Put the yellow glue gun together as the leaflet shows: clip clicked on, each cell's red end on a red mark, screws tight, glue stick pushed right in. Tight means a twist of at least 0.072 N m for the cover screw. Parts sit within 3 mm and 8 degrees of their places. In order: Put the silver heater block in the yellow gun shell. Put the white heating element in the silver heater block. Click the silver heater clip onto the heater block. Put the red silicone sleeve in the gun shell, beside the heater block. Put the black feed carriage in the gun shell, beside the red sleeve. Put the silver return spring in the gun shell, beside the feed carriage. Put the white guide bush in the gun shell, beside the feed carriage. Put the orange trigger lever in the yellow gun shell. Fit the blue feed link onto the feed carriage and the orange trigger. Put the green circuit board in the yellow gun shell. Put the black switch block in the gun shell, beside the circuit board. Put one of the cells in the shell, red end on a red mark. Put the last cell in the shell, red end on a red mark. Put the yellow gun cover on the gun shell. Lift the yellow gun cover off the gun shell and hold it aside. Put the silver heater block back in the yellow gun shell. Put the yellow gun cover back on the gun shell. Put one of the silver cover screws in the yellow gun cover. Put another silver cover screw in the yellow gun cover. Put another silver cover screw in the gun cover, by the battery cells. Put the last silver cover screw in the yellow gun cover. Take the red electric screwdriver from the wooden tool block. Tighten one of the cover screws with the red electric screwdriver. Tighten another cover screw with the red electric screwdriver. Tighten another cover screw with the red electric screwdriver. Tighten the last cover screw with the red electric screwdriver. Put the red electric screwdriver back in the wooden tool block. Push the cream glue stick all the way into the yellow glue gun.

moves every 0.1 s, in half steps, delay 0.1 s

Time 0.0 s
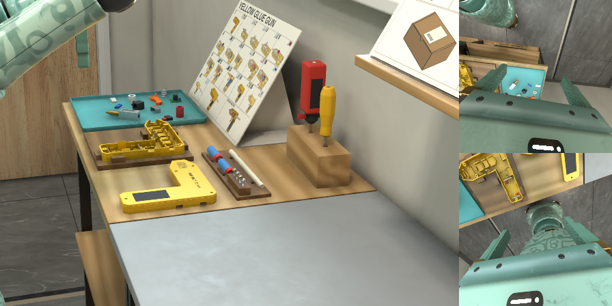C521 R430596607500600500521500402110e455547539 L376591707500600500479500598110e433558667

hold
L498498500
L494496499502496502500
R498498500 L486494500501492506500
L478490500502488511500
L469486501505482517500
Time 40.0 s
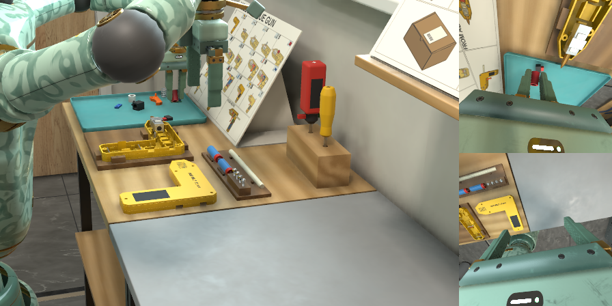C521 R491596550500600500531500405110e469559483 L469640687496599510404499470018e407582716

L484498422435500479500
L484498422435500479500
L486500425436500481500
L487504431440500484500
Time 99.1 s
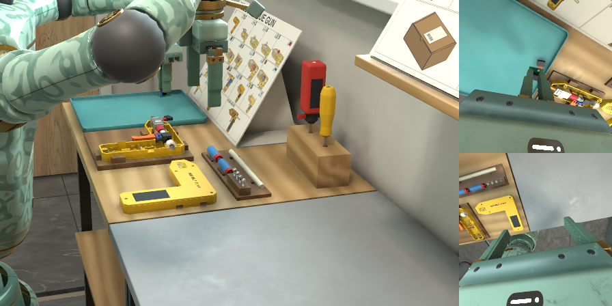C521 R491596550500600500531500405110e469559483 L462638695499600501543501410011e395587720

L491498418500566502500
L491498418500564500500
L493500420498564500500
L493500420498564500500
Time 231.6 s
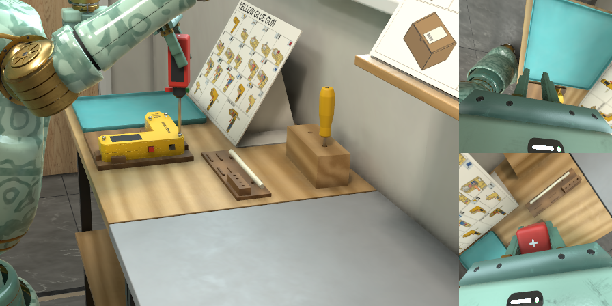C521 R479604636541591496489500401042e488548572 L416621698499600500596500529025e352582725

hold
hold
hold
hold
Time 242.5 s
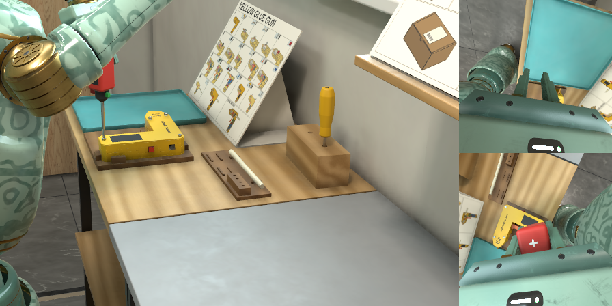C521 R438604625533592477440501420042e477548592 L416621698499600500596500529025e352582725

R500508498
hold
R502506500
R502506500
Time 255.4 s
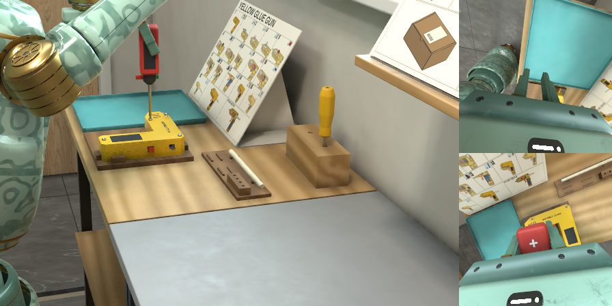C521 R460604662540591507516501401042e475548595 L416621698499600500596500529025e352582725

R500508498
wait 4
R500508500498492502500
R500506502498484502500
R500504500498486500500
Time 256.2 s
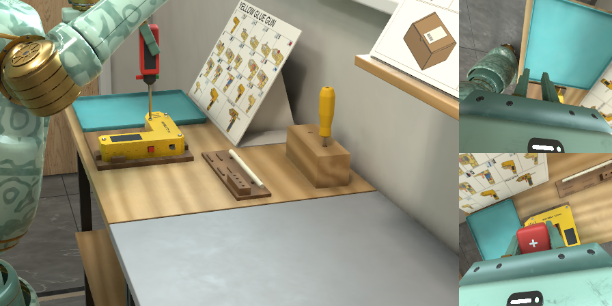C521 R461604662540591508518501402042e475548595 L416621698499600500596500529025e352582725

R498500500500492500500
R500498500
R500494498
R498488498
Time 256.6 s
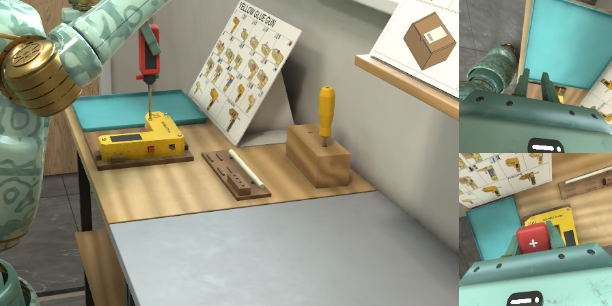C521 R461604663539592511525501403042e476548594 L416621698499600500596501529025e352582725

R498486498
R498490500
hold
hold
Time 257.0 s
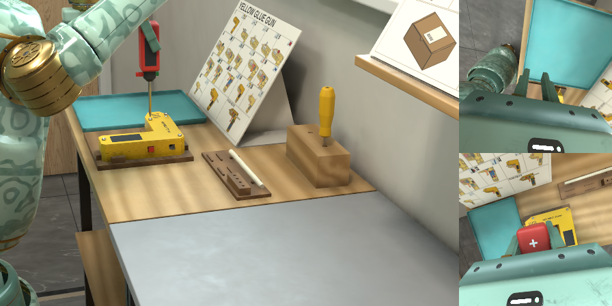C521 R461603663539592511525501403042e475547593 L416621698499600500596500529025e352582725

hold
R506486503
R513476510
R523480520500502500500
R532490528
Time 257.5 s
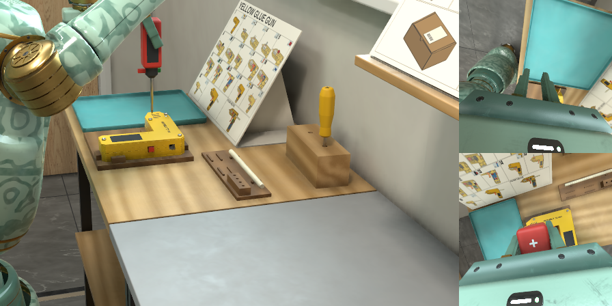C521 R462600664539592510525501403042e475546593 L416621698499600500596501529025e352582725

R530496525500502500500
R522500516
R511502508
R503502505
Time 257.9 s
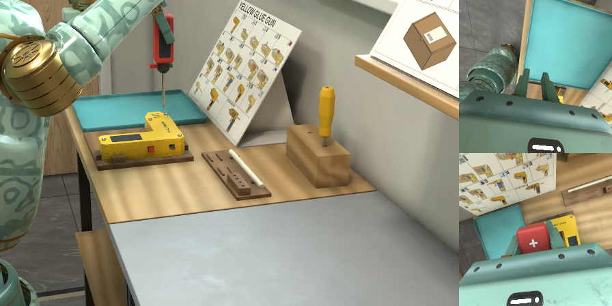C521 R468600669539592509523500403042e473548596 L416621698499600500596501529025e352582725

R500502502
R498502500
R498500498
hold
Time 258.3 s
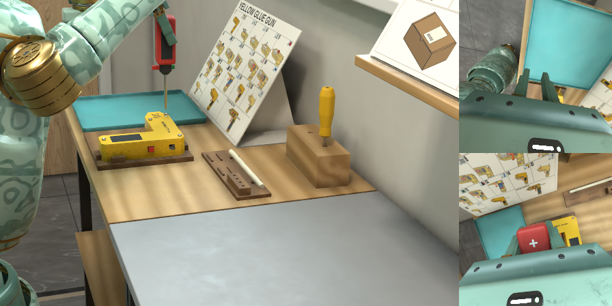C521 R469601670539592510523500403042e473548596 L416621698499600500596501529025e352582725

hold
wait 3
R498500500
R498504500
R498504498
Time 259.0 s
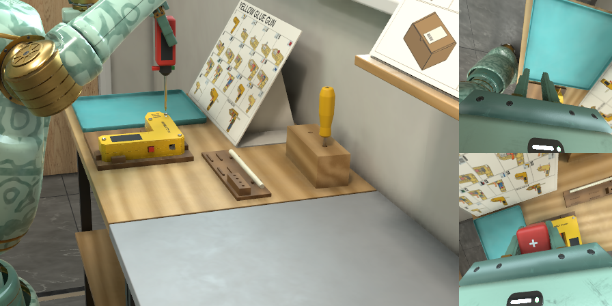C521 R469601670539592510523500403042e474549596 L416621698499600500596501529025e352582725

R498502498
R498502498
R498504500
hold
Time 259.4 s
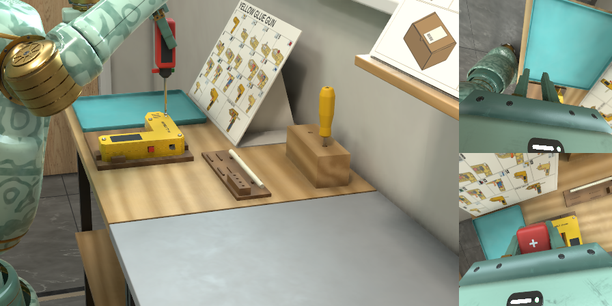C521 R469603670539592510524500403042e474549596 L416621698499600500596501529025e352582725

hold
hold
R498500498
R498504498
R498508498
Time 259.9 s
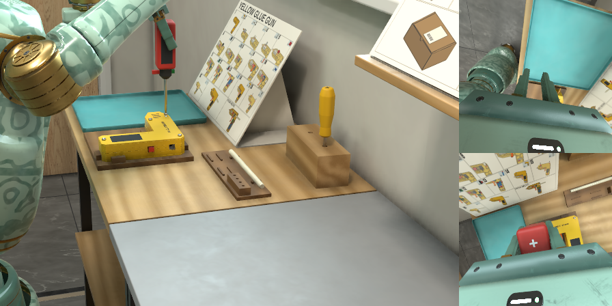C521 R469603670539592510524500403042e474550597 L416621698499600500596501529025e352582725

R498510498
hold
R500510500
hold
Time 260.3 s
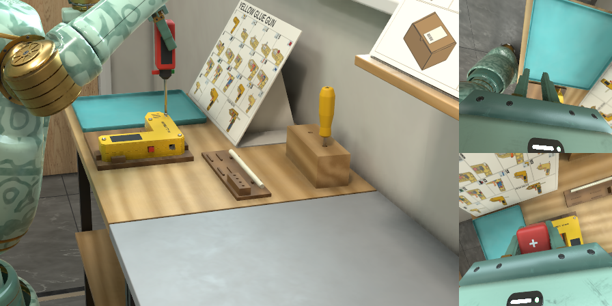C521 R469603670539591510523501403042e474550597 L416621698499600500596500529025e352582725

hold
hold
hold
R500508498
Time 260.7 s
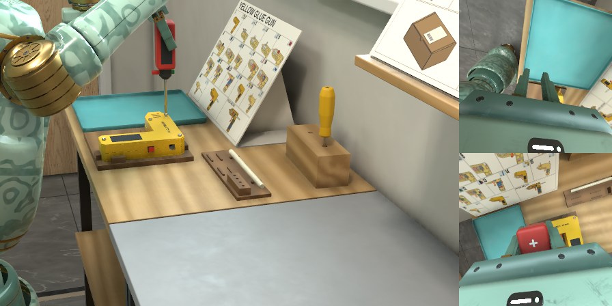C521 R469603670539591510524500403042e474550597 L416621698499600500596500529025e352582725

hold
hold
hold
R498510500
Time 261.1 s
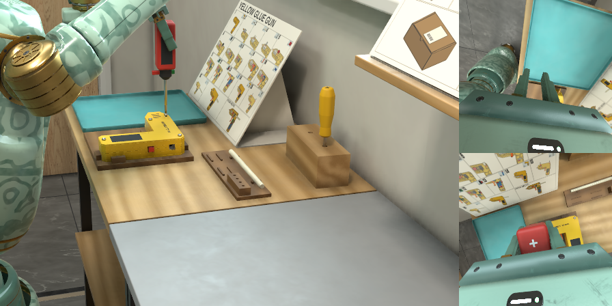C521 R469604670539591510524501403042e474550597 L416621698499600500596500529025e352582725

hold
hold
R500508498
R500508498
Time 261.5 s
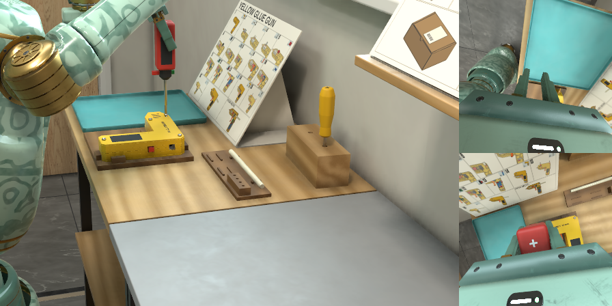C521 R469604670539591510524500403042e474550597 L416621698499600500596500529025e352582725

hold
hold
R500510500
hold
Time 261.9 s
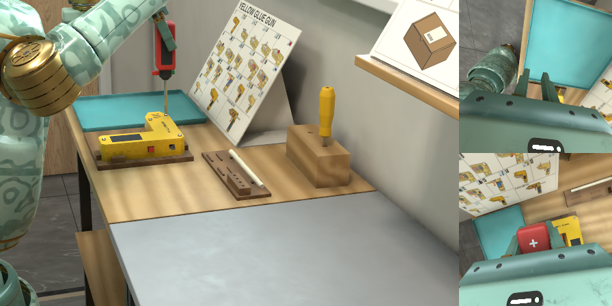C521 R469604670539591510524501403042e474550597 L416621698499600500596500529025e352582725

hold
hold
hold
hold
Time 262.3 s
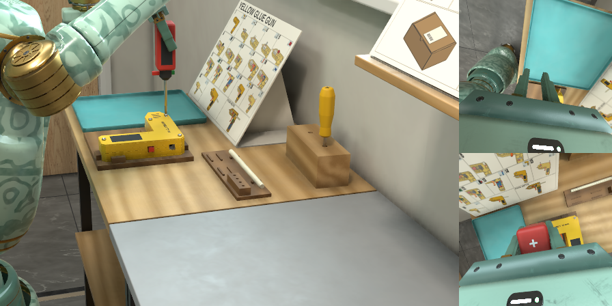C521 R469604670539591510524500403042e474550597 L416621698499600500596500529025e352582725

hold
hold
hold
hold
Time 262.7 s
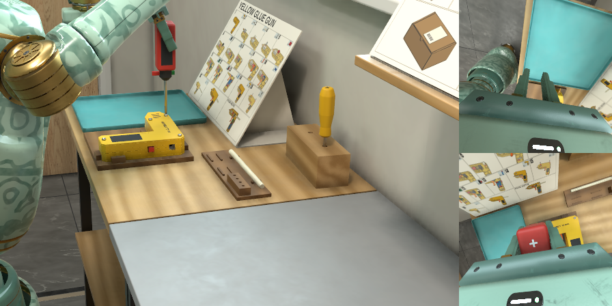C521 R469604670539591510524500403042e474550597 L416621698499600500596500529025e352582725

R498510498
hold
hold
hold
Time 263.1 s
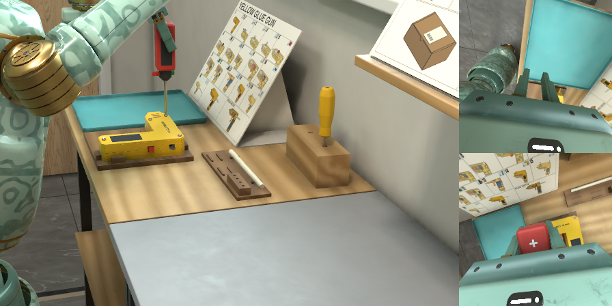C521 R469604670539591510524501403042e474550597 L416621698499600500596500529025e352582725

hold
hold
hold
hold
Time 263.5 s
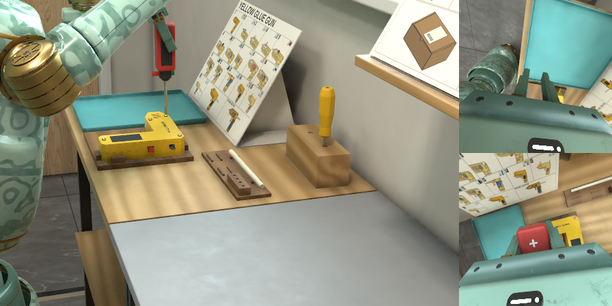C521 R469604670539591510523501403042e474550597 L416621698499600500596500529025e352582725

hold
R500508500
hold
hold
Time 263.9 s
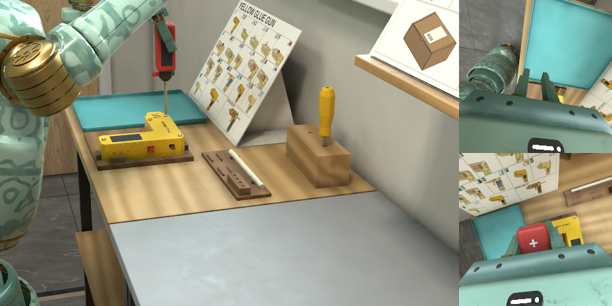C521 R469604670539591510524501403042e474550597 L416621698499600500596500529025e352582725

R500510498
hold
hold
R500508498
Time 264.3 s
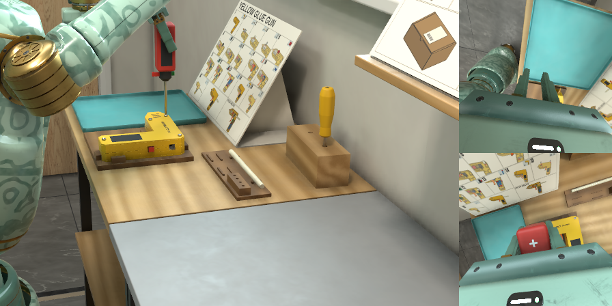C521 R469604670539591510524501403042e475550597 L416621698499600500596500529025e352582725

hold
hold
R500510498
hold
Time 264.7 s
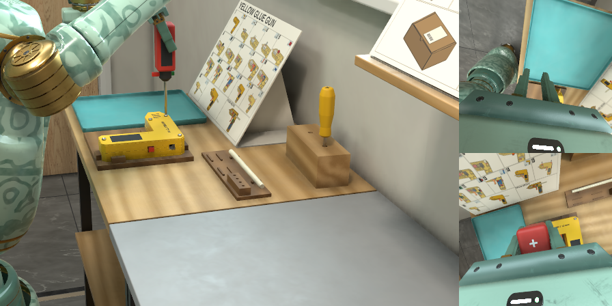C521 R469604670539591511526500403042e475550596 L416621698499600500596500529025e352582725

hold
R500508498
hold
R500510498
hold
R500508498
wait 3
R500508500498494502500
R500506500498486502500
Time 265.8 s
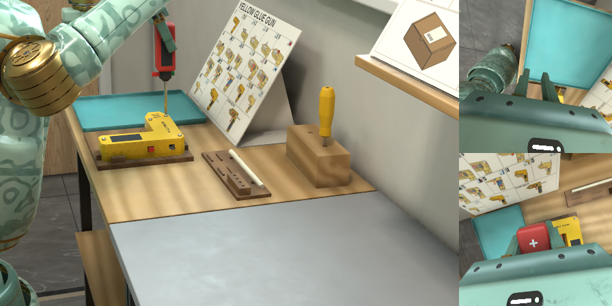C521 R469604670539591511525501403042e475550597 L416621698499600500596500529025e352582725

R500504500498486502500
R500502498498492502500
R498498498500496500500
R498494498
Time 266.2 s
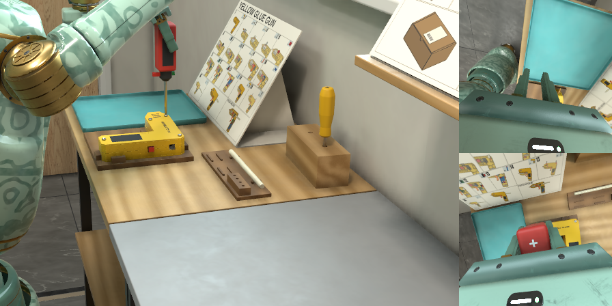C521 R469604670538592513533500405042e476550595 L416621698499600500596501529025e352582725

R498488500
R498486500498500500500
R498490498
hold
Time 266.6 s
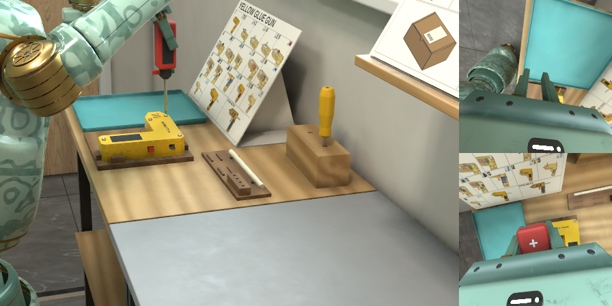C521 R469603670538592514534500406042e475549595 L416621698499600500596501529025e352582725

hold
hold
R502482498
R509466493
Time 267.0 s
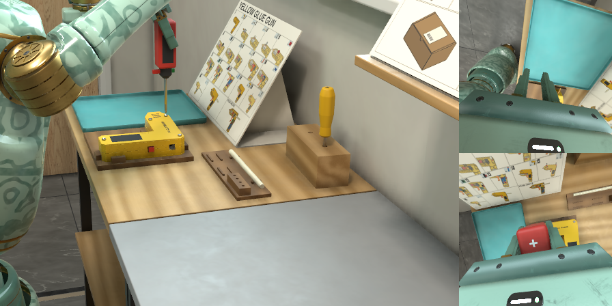C521 R469603670538592513534500406042e475549595 L416621698499600500596501529025e352582725

R532460481502502498500
R556462469503504496500
R576476458501504496500
R587488453501504496500
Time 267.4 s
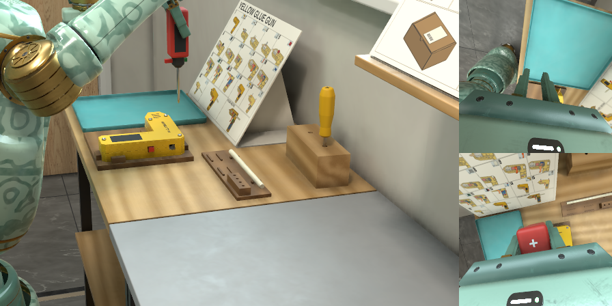C521 R479595665540591514532500405042e477546590 L416621698499600500596500529025e352582725

R589496454501504496500
R589498452501504496500
R587498453501502496500
R587498451501504496500
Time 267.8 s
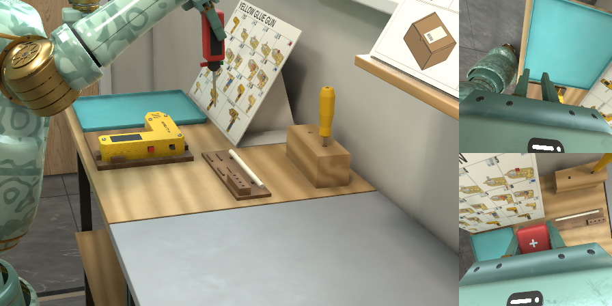C521 R499594655542590513530500404042e485546577 L416621698499600500596500529025e352582725

R587496453501504496500e528520452
R587496453501504496500e526522454
R589498452503504496500e520514455
R587496453503504494500
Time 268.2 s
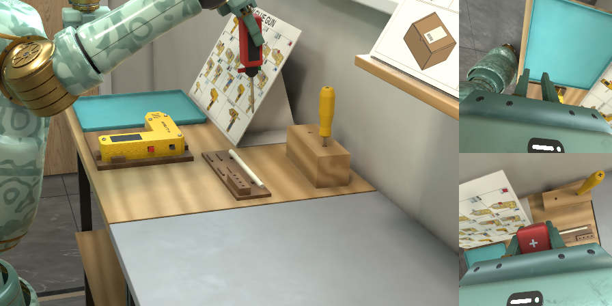C521 R519595645545588512527500404042e491550566 L416621698499600500596501529025e352582725

R582494455
R580496456501504496500
R567500464
R552502470501502496500
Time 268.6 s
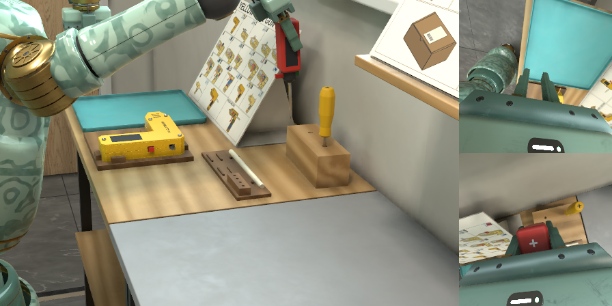C521 R536594637547587512525500403042e494553559 L416621698499600500596500529025e352582725

R533504481
R518508487500502498500
R507508495
R500508498
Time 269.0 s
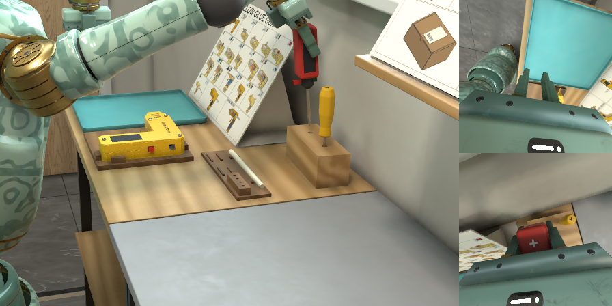C521 R545596632549586512524500403042e496555556 L416621698499600500596501529025e352582725

R498504500
R498502500
hold
hold
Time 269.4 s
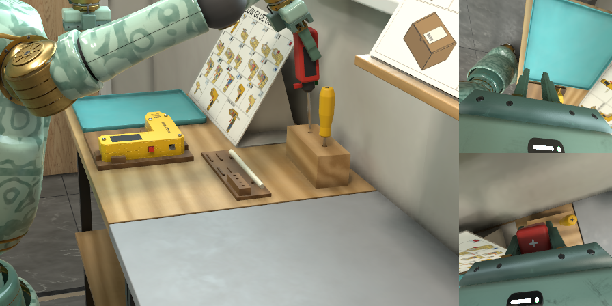C521 R545598632549586512523500403042e496556556 L416621698499600500596501529025e352582725

hold
hold
hold
R498494498
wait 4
R496496499
hold
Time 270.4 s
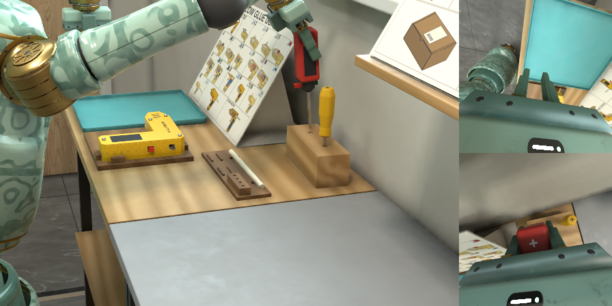C521 R545598632549586512523500403042e496556556 L416621698499600500596501529025e352582725

hold
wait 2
R496500497
R496504497
R498506498
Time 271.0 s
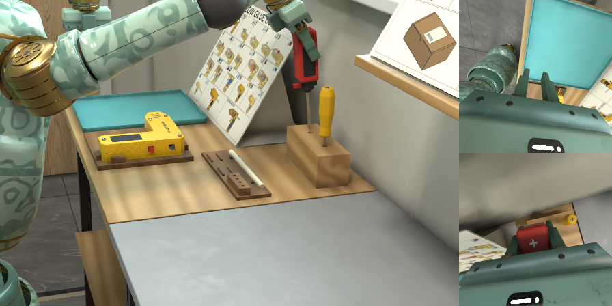C521 R545598632549586512523500403042e496556556 L416621698499600500596501529025e352582725

R502506498500498500500
R502508500500498502500
R502508500
R502506500500500502500
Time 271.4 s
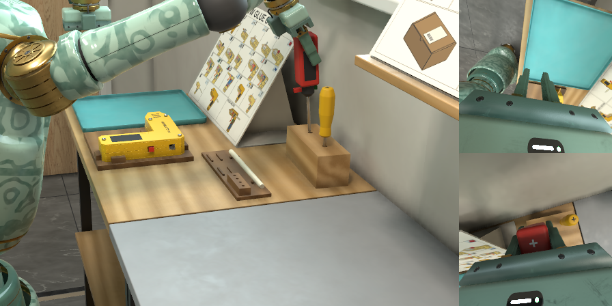C521 R546601632548587512524500403042e497557555 L416621698499600500596501529025e352582725

R502504500
hold
hold
hold
R502506500499500504500
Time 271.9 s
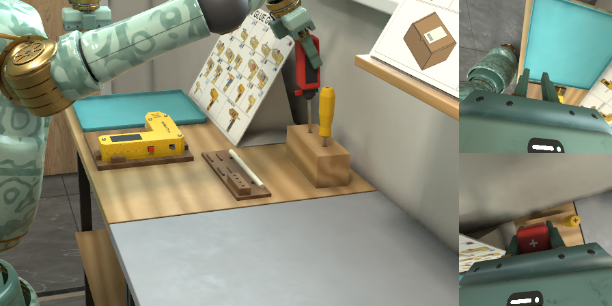C521 R546602632547587512524500403042e497558556 L416621698499600500596501529025e352582725

R506518501497502506500
R508532501497502508500
R512548502498500510500
R512564498500500510500
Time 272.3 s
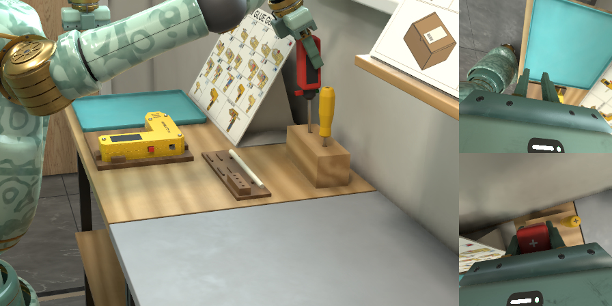C521 R547603632545588511524499403042e497559558 L415620698500600500596500529025e352582725

R507534493503500505500
R499514494504500499500
R499512496
R500510498
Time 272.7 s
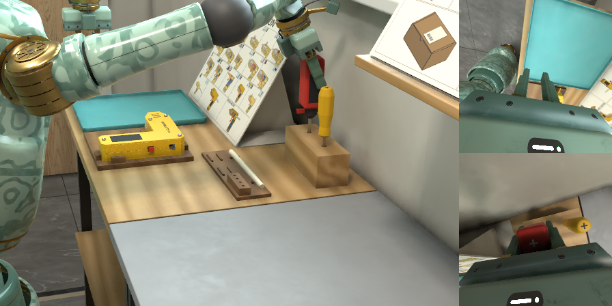C521 R549613632541590512524502403042e499564557 L416620698499600500596500529025e352582725

R500508498500500500514
hold
hold
hold
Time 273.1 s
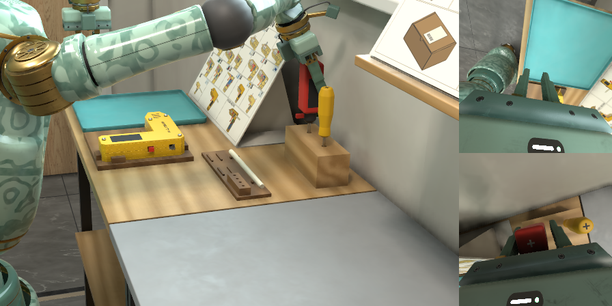C521 R549615632541591512524502403056e500565557 L416621698499600500596501529025e352582725

hold
hold
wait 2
R485488495
R467476491
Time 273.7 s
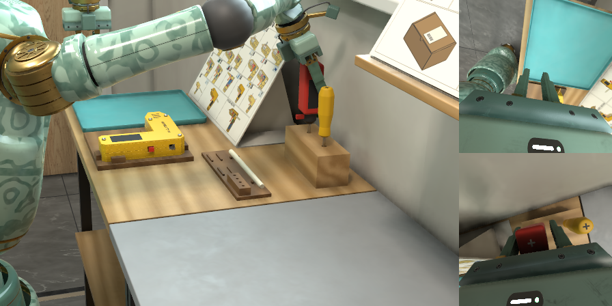C521 R549615632541591512524502403056e500565557 L416621698499600500596501529025e352582725

R448462483
R435454479500502502500
R440464480499508508500
R454480484495516515500
